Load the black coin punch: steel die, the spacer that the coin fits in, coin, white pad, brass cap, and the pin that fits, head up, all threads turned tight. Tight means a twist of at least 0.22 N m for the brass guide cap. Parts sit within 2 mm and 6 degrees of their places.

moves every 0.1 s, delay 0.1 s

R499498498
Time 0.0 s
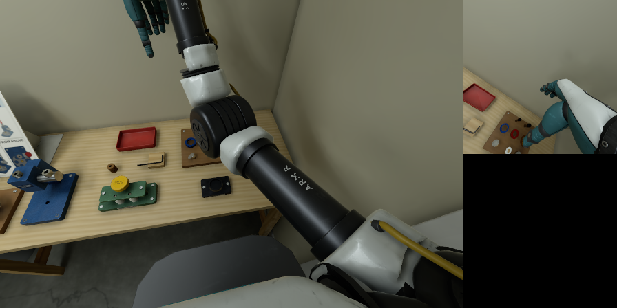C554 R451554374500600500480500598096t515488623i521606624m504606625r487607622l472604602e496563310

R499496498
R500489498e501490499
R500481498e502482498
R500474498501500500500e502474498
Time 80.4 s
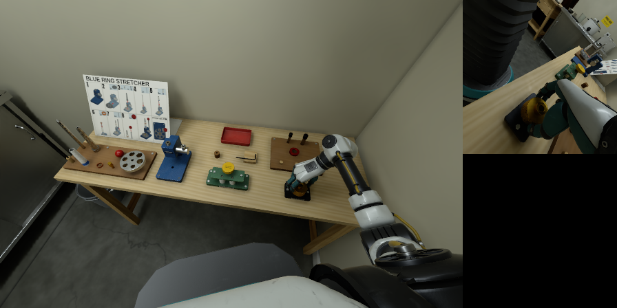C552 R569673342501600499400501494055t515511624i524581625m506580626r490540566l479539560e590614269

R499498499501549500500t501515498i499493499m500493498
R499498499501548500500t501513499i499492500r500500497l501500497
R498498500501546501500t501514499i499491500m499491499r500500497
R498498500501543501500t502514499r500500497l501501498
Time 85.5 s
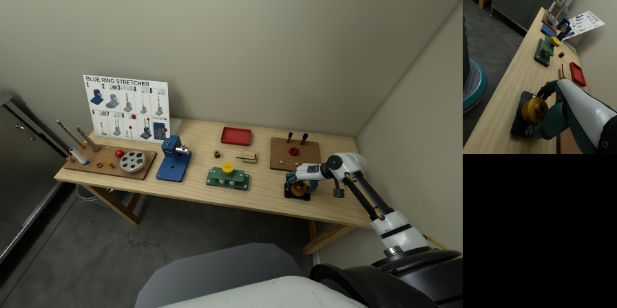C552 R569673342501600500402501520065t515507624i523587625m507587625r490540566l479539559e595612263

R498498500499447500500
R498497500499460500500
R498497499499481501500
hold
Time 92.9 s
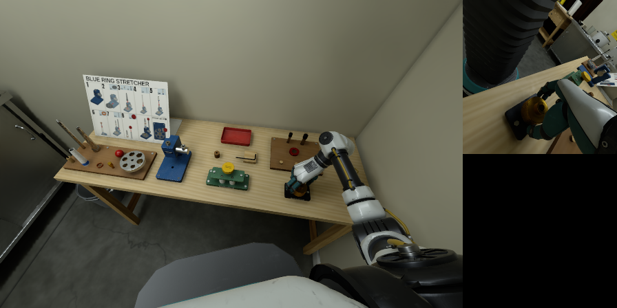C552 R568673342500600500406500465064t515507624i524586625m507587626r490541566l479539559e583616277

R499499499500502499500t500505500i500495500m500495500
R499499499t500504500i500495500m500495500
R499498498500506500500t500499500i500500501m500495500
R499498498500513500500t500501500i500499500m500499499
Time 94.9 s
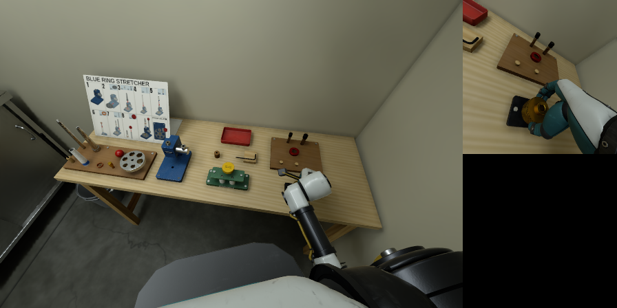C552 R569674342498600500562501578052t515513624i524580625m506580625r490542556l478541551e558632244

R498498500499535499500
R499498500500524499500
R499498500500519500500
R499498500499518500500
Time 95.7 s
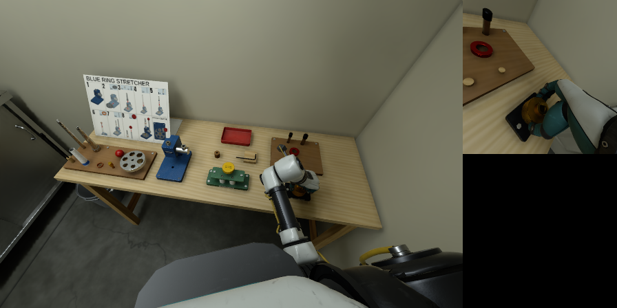C552 R569674342499600501600501509052t515513624i524580625m506579625r490543556l478542551e545632262

R499498500499524499500
hold
R499498500500501500500
hold
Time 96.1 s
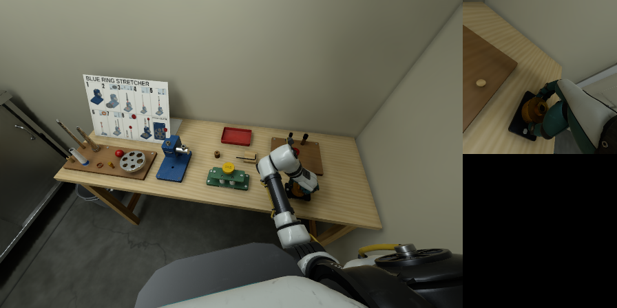C552 R569674342500600500598500479052t514513624i523580625m506580625r490543556l478542551e544631267

hold
Rt502509499i500495499m500496499
R499498500500499500500t500502500i500499500m500499500
R499498500500498500500t500498500i500502500m500502500
R499498500500497500500t500496500i500504500m500504500
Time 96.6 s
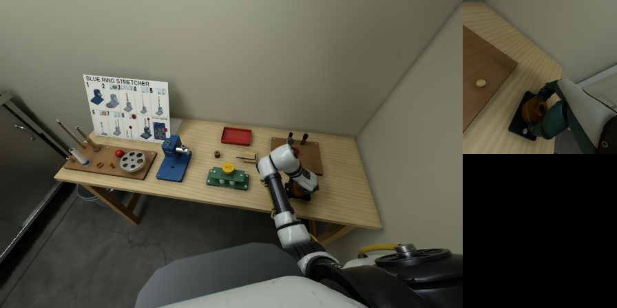C552 R569674342500600500598501480054t514512624i524581625m506580625r490543556l478542551e544631267

R499498500500491500500t500494500i500506500m500507500r500499502l500499501
R499499499500482500500t500496500
R499499499500468500500m500503500r500498506l501498505
R499499499500456500500t501500500r500499504l501499504
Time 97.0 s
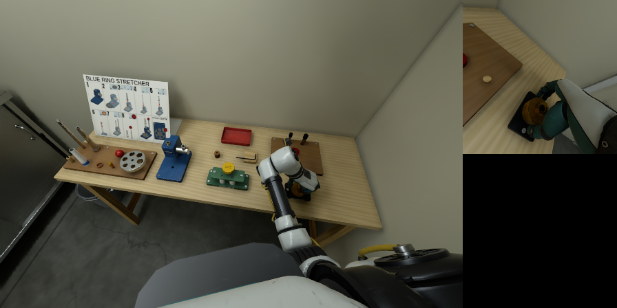C552 R569673342499600500600501500065t514507624i524587625m506587626r490542557l478541552e546632260

R499499499500450500500
R499499499501449500500r500500505l500500502
R499499499501449500500
R499498500500449500500r500499503l500500502
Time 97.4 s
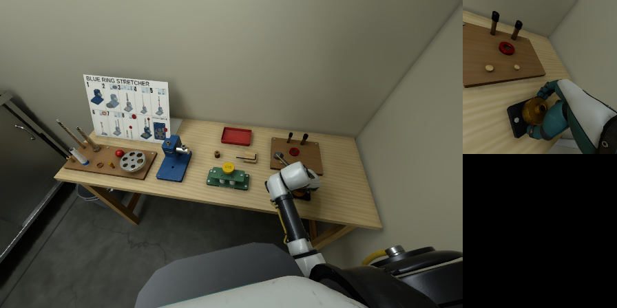C552 R569674342499600500574501567066t515507624i524587625m506587625r490540564l478540556e558632244

R499498500500449501500r500500501
R498499500500449501500r500500501l500500502
R498499499500449501500
R499499500500451501500
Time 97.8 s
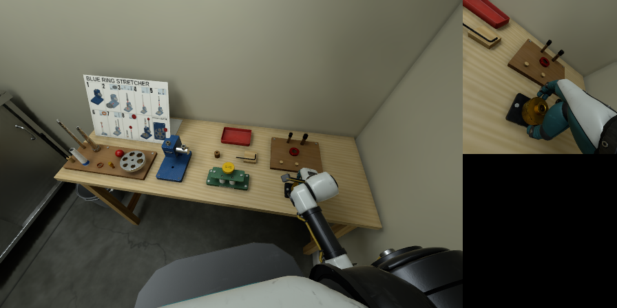C552 R568674342500600499508501600066t515507624i524587625m506587625r490540566l478539558e582623239

R499498500500454501500l501500501
R499498500500456501500
R499499500500457501500
R500499500500457501500
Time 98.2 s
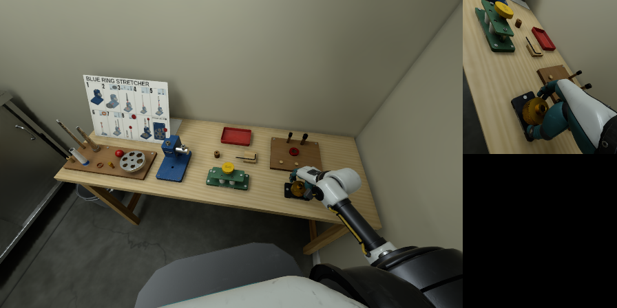C552 R568674342501600499443501582066t515507624i524587625m506587625r490540566l479539559e598612247

R500498500499456501500
R499498500499454500500
R499497500500452500500
R499498500499450501500
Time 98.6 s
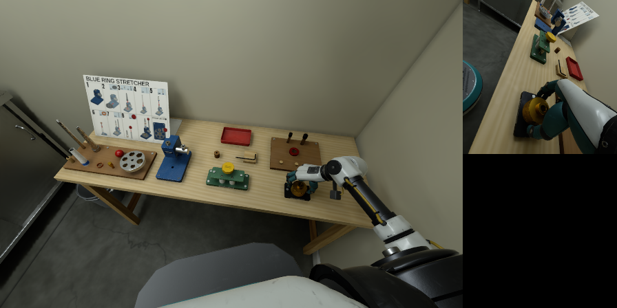C552 R568674342502600500405501530066t515507624i524587625m506587625r490540566l479539560e595612261

R499498500499453501500
R498497500499469501500
hold
hold
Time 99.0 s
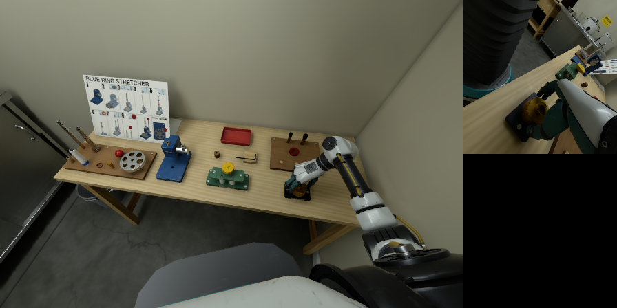C552 R568674342500600500403500476066t515507624i524587625m506587625r490540566l479539560e587615273

hold
hold
hold
Rt500506500i500495500m500495500
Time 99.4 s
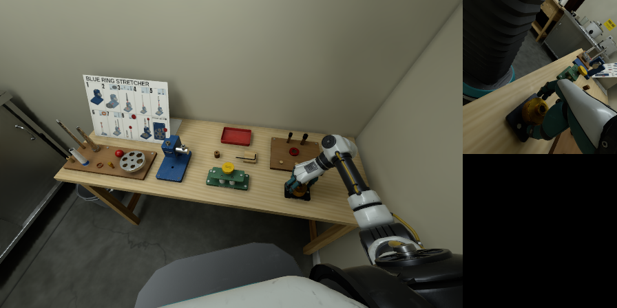C552 R568673342500600500403500476066t515507624i524587625m506587625r490540566l479539560e586615273

R499499499500501499500
Rt500506500i500495500m500495500
R499498499500503500500t500499500i500495500m500495500
R499498500500509500500t500499500i500495500m500495500
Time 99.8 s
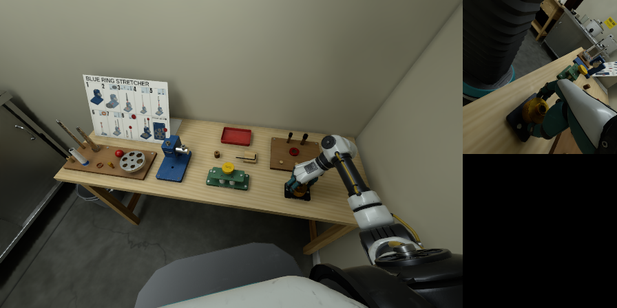C552 R568674342501600500402501478056t515510624i524581625m506581626r490540566l479539560e587615272

R499498500500518500500i500495500m500495500
R500499499500532500500t500504500i500499500m500498499
R500499499500544500500t501510500i499497500m500496499r500500498l500500498
R500499499500548500500t501516499i499494499m500494498r500500497
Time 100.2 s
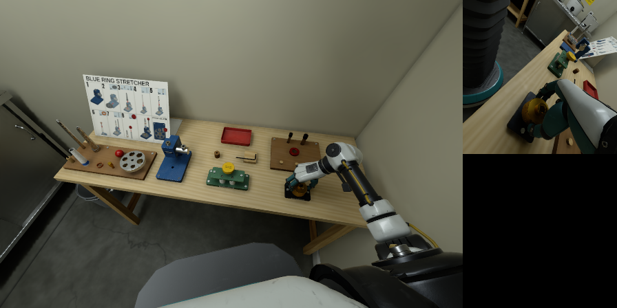C552 R568674342501600499402501522053t515511624i524579625m506580625r490540566l479539559e596612262

R499499500501547500500i499493499m500492498r500500497l501500497
R499499500501545500500t501512499r500500497
R499498500501544500500r500500497l501500498
R499499500501543500500r500500497l500500498
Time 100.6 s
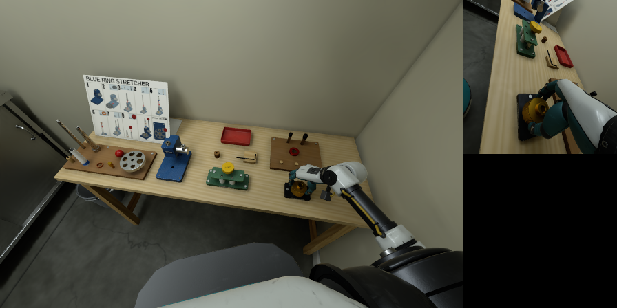C552 R568674342500600499437501578052t515513624i524579625m506580625r490540562l479540556e598612247

R499499500500544500500r500500497l500500498
R499498500500542500500
R499498500501528499500r500501497l500501498
hold
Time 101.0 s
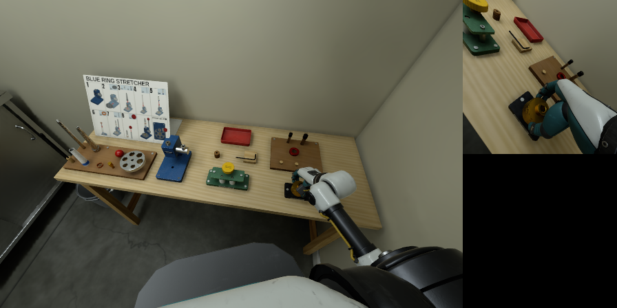C552 R568674342499600499487501599052t515513624i524579625m506580625r491540559l479540553e586621240

hold
Ri499493499r499501499l500501498
R500498500500501500500t502514498i499492499m500491498
R500498500500508500500t501515498i499491499r500501499
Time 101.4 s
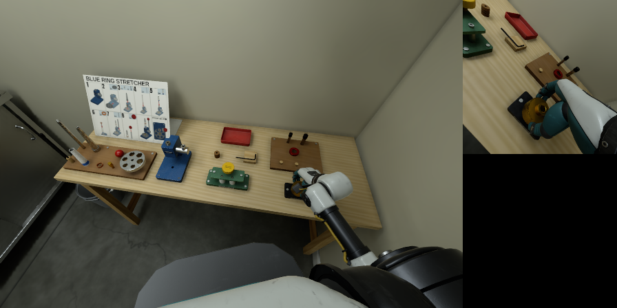C552 R568674342499600499489501599052t515513624i524579625m506580625r490541557l478541551e585621240

R499498499500514500500m499490498r500501499
R499498499500517499500
R499498500500518499500
R499498500500519500500
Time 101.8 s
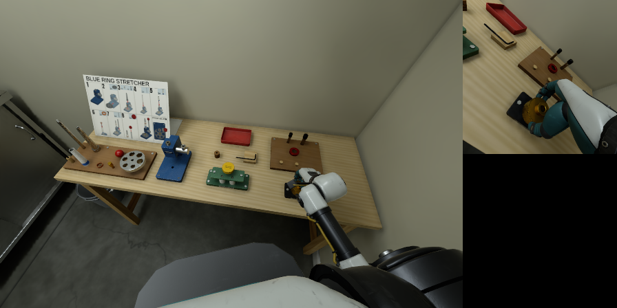C552 R568674342499600499512501599051t515513624i524579625m506580625r490542556l478541551e577626239

R499498499501518500500
R499499499501518500500
R500498500500518499500
R500498499500518499500
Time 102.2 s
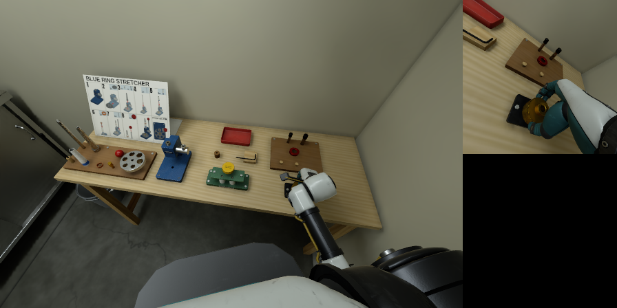C552 R568674342499600500538501592051t516513624i524579625m506580625r490542556l478541551e568629240

R499498499500518500500
R499498499500518500500
R499499499500518500500
R499498499500518499500
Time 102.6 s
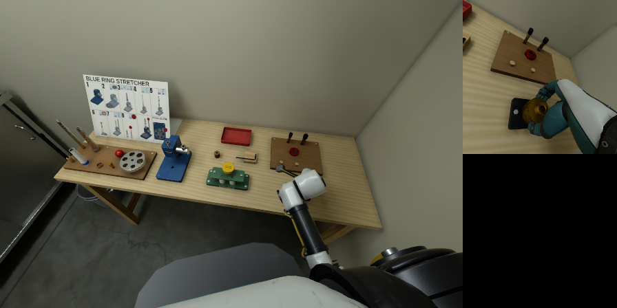C552 R569674342499600500562501579051t515513624i524579625m506580625r490542556l478541551e560632242

R499498499500518499500
R499498499500518500500
R500498499500518500500
R499498499500518500500
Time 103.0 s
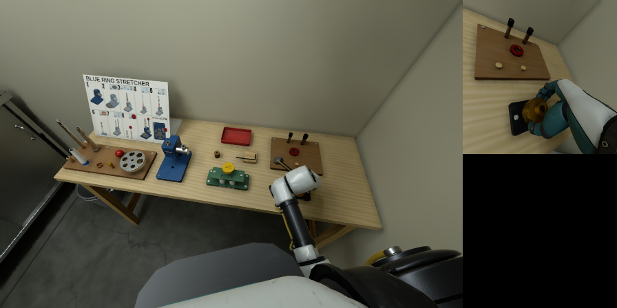C552 R569674342499600500580501560051t515513624i524579625m506580625r490542556l478541551e554633247

R499498499500517499500
R499499499499518499500
R500498499499518500500
R500498498500518500500
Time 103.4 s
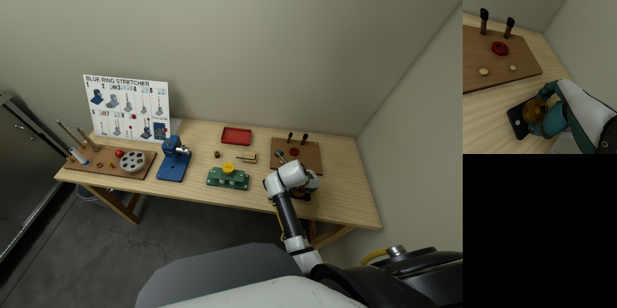C552 R569674342499600500593501537051t514513624i524579625m506580625r490542556l478541551e549633253

R499498498500518500500
R499498498500518500500
R499498498500518499500
R499498498500514499500
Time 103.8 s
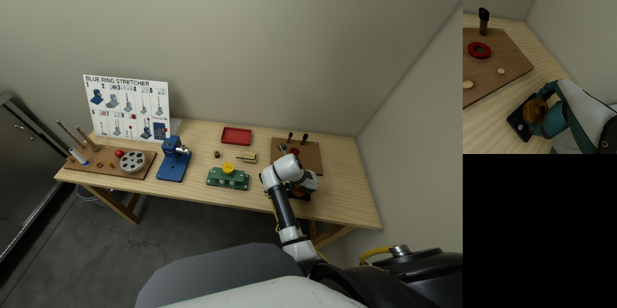C552 R569674342499600501599501512051t513513624i525578625m506580625r490542556l478541551e546633258

R499498498499509500500
R499498499500499500500
Rt505515499m500490498r500501499
hold
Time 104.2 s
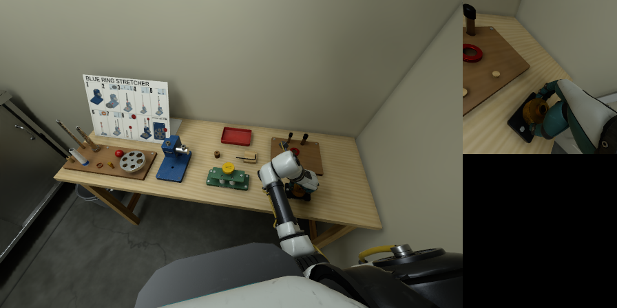C552 R569674343500600501600500509051t513513624i524578625m506580626r490542556l478541551e545632259

hold
hold
R499499499500505499500t505516498i498492499
R498499498499509499500
R498499498499510499500
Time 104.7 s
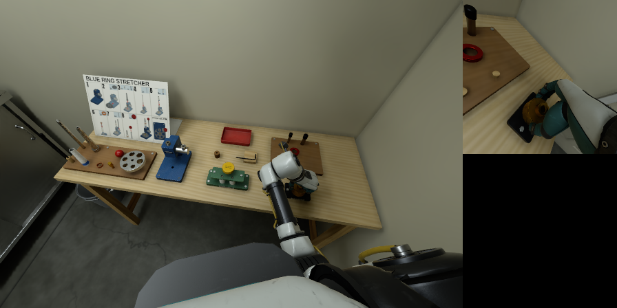C552 R569674343500600501600500504051t513513624i525578625m507580626r490543556l478541551e545632261

R498499498499510500500
R498498498500507500500t507515499
hold
hold
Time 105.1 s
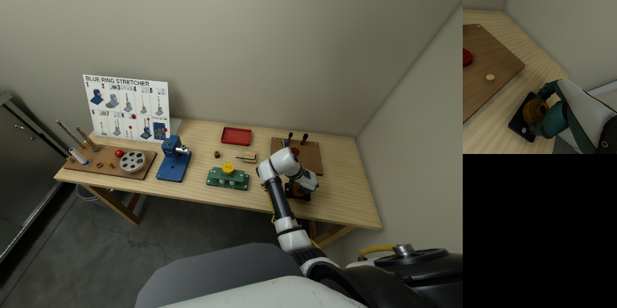C552 R569674342500600500600500494051t513513624i525579625m507581626r490543556l478541551e544632263

R499498499500500500500
hold
Rt507515498
hold
R499498499500500500500
hold
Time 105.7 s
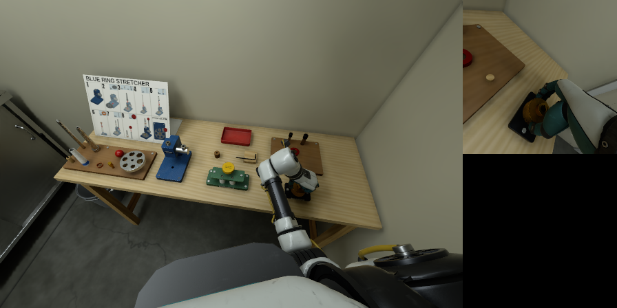C552 R569674343500600501600500495051t514513624i525578625m507581626r490543556l478541551e544632263

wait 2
Rt507515498m498490498
Rt504507499i499496499m499495499
R498498498500503500500t500499500i500501500m501500500
Rt500498500i500503500m501502500
Rt500496500i500504500m500504500
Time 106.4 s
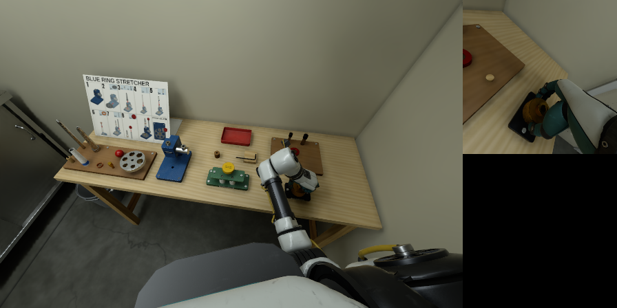C552 R569674342500600501600500494055t514512624i525581625m508583626r490543556l478541551e544632263

R499499499t500489500i499511500m499511500r500498502l500499501
Rt500486500i499517499m499515499r500499503l500499503
Ri499512500m499510499r500498507l501498506
Rt501495500l500500504
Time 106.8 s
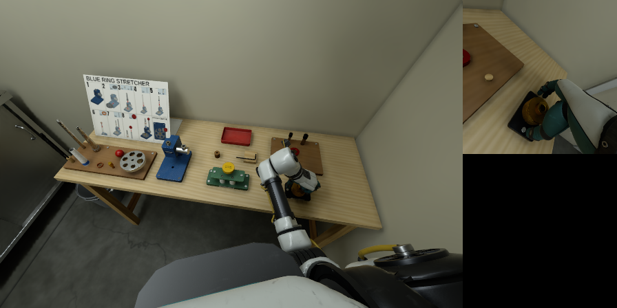C552 R569674343500600500600500493084t514498624i524597625m507597625r490541559l478540554e544632264

Rr500499503l500500502
Ri500499500r500500502l500500502
Rr500500502
R499498499r500500502
R499494499r500500502l500500502
R499488499
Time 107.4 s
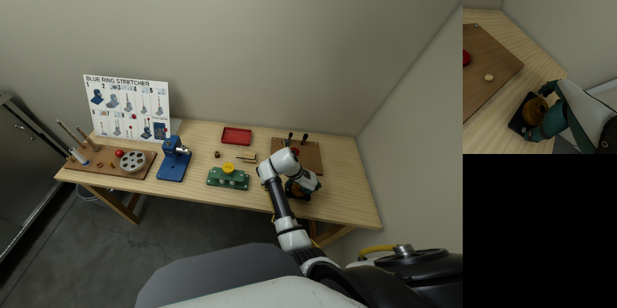C552 R569673342500600500600500493085t515497624i524597625m506597625r490540565l478540558e544632264

R499481500
R499476500l501499501
R499478500
R499484499
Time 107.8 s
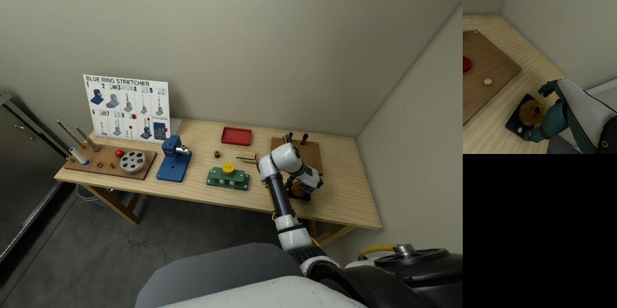C552 R569666342500600501600500493085t515497624i524597625m506597625r490540566l479539560e544631265

R500490499
hold
R499498500
hold
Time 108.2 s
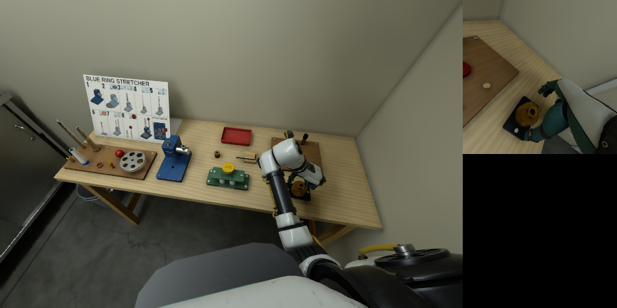C552 R569663342500600500600500493085t515497624i524597625m506597625r490540566l479539560e545631265

hold
Rm500498500
Rt500498500i497503500m499484497
Rt500494499i494506499m499458480
Rt500492499i493508499m500454462
Ri495506499m501469459
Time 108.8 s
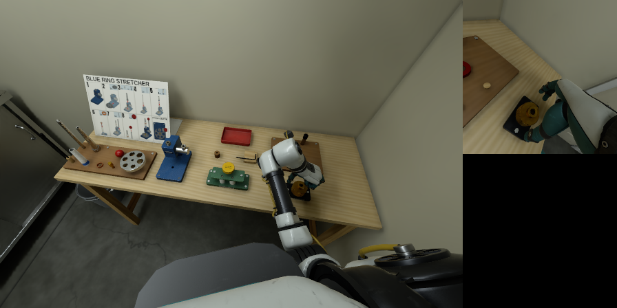C552 R569663342500600500600500493075t515493624i519601625m505564612r490540566l479539560e545631265

Ri497503499m501488475
Rt500499500
Rm500499494
Rm500500495
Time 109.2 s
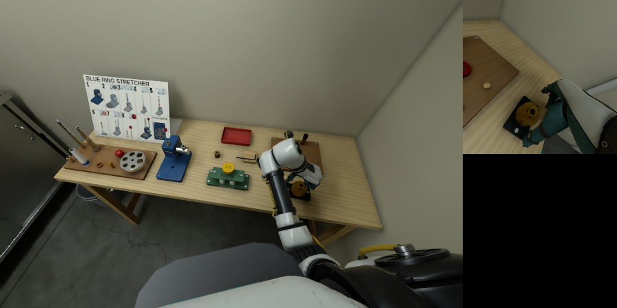C552 R569663342500600500600500493070t515488623i515603624m506543579r490540566l479539560e545631265

Rt500501500i500499500
R500494502t500511501i500488501
R500488505501499500500t500514501i500488500
R500484513505498500500t500514500i500491499
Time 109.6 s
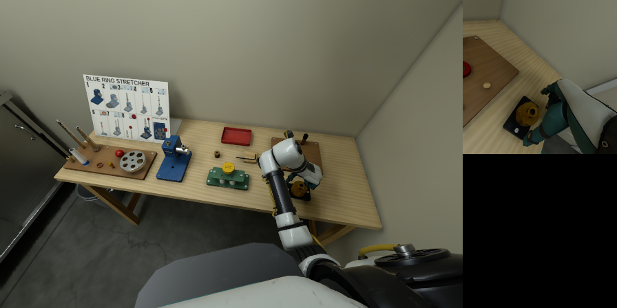C552 R569661343500600501600500493059t515495624i515594626m506543574r490540566l479539560e545631267

R501485522509497501500t500513500i500491499
R502489528511495502500t500514500i500487500
R503492529512494502500t500514500i500487500
R503494527513495502500t500511500i500488500
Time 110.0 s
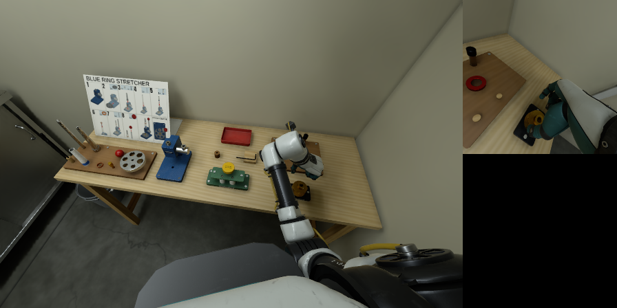C552 R570656354497599514600503499034t515513624i515580625m506543574r490540566l479539560e547630270

R502496525514495502500t500509500i500495500
R501497523514494502500t500501500i500496500
R501497522514494502500t500502500i500497500
R502497521514495502500t500500499i500498500
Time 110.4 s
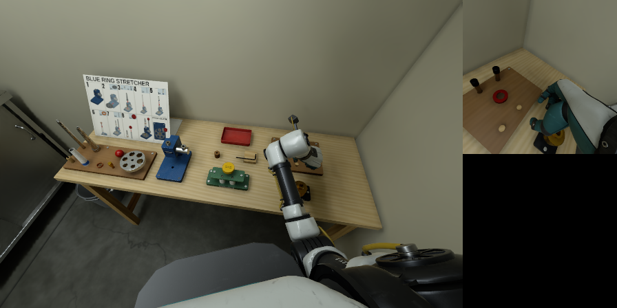C552 R571655365493594532600505508021t515521624i515572625m506543574r490540566l479539560e551630269

R502499521514494502500t500507499i500493499m500500499r500500499l500501499
R502499521514494502500t500503500i500497500m500501500r499500500
R502499521513495502500t501508499i501492498m500500498r500500498l500500498
R502500522513495502500t500501500i500499500m500500501r500500501l500499500
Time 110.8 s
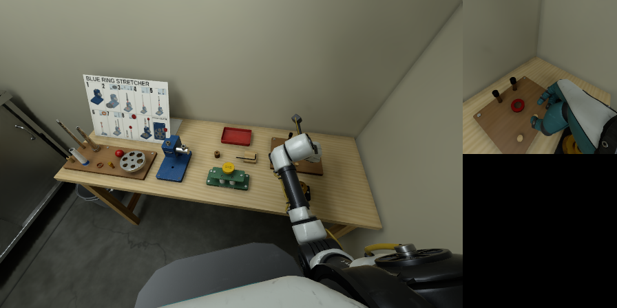C552 R572655376486586550598506518015t515526624i516567625m506544574r490540565l479540559e555630268

R502501522514494502500t500497501i499504501l500500501
R502501523514494502500l500500501
R502502524514494502500
R501502526514495502500
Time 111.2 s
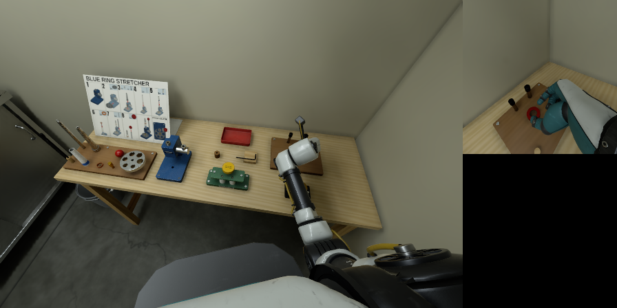C552 R572655386479574564596504527017t515524624i515569626m506543574r490540566l478539559e558629269

R501504528514495502500
R501505529513495502500
R501507529511495501500
R501507523508497501500
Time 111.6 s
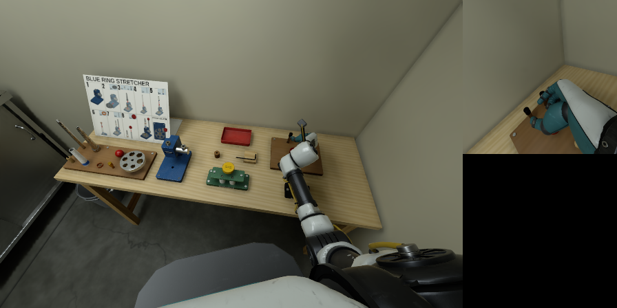C552 R573658399471560575594501535018t515524625i515570626m506543574r490540566l478539559e558626276

R499507515505498501500
R498504507
hold
R499498499
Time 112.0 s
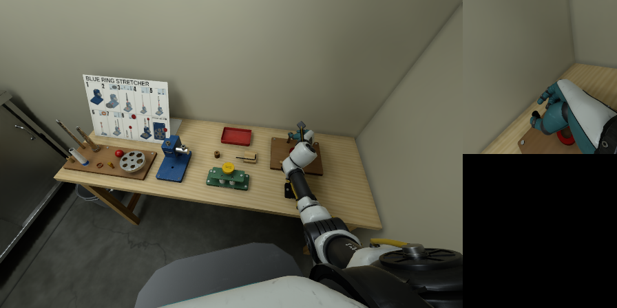C552 R573660405469555578593500538018t515524625i515570626m506543574r490540566l478539559e558624280

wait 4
R500498499
hold
hold
R499499499
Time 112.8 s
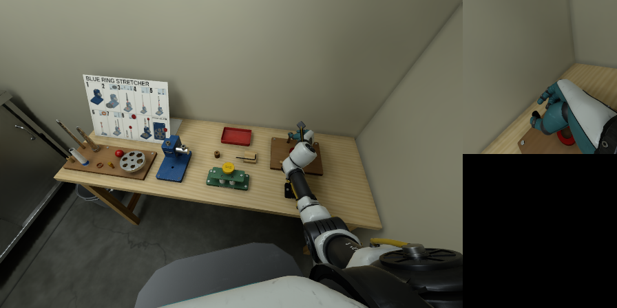C552 R573660405469555578593500537018t515524625i515570626m506543574r490540566l478539559e558624280

R498505501
R497511504
R497512505
R497510505
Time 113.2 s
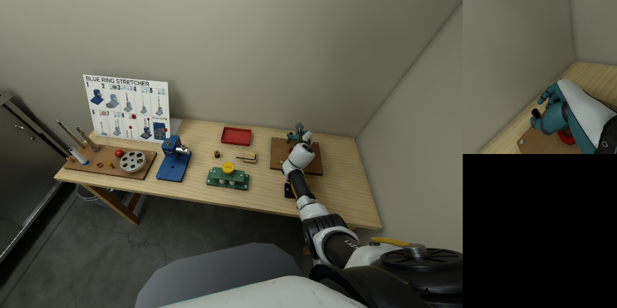C552 R572665407469555578593500537018t515524625i515570626m506543574r490540566l478539559e557623283

hold
R499500499
R499498499
hold
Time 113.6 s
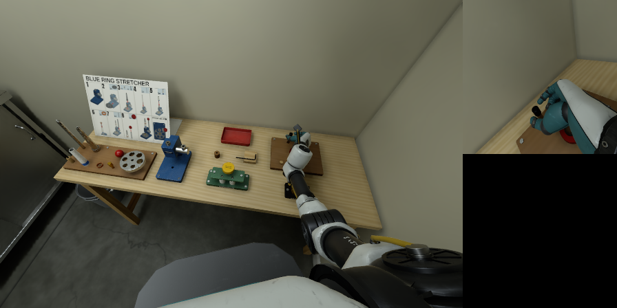C552 R572667408469555578593500537018t515524625i515570626m506543574r490540566l478539559e556622284

hold
Rt500506500i500494500
hold
Rt500506500i500494500
Rt500505500i501494500
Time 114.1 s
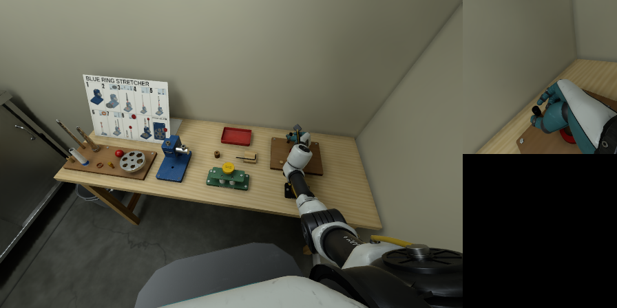C552 R572667408469555578593500537010t515529625i515565626m506543574r490540566l478539559e556622285

Rt500504500i501494500
Rt499505500i500494500
Rt500503499i500496499
Rt501507497i501493497m500500498r500500498l501500499
